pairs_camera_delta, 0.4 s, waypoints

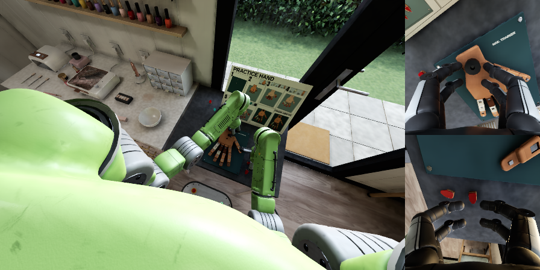R 279 152 736, 11 54 83, 27 -82 50, 25, tips 18 -21 130, 18 20 130, -18 20 131, -18 -20 130. L 155 -30 805, 0 45 89, 61 71 -36, 38, tips 19 27 147, 18 -27 147, -18 -26 147, -18 26 147. Base. Camera 760, 0 -44 -90

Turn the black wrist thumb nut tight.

R: position x=+0 y=+0 z=+0 grip=-1 index index_x=+0 index_y=+0 index_z=+0 middle middle_x=+0 middle_y=+0 middle_z=-1 ring ring_x=+0 ring_y=+0 ring_z=+0 | L: position x=+15 y=+6 z=-4 rotation rx=-0.1 ry=-25.1 rz=-50.3 grip=+1 thumb thumb_x=+0 thumb_y=+0 thumb_z=+0 index index_x=+0 index_y=+0 index_z=+0 middle middle_x=+0 middle_y=+0 middle_z=+0 ring ring_x=+0 ring_y=+0 ring_z=+0 | base forward=+0 left=+0 turn_left=+0.0
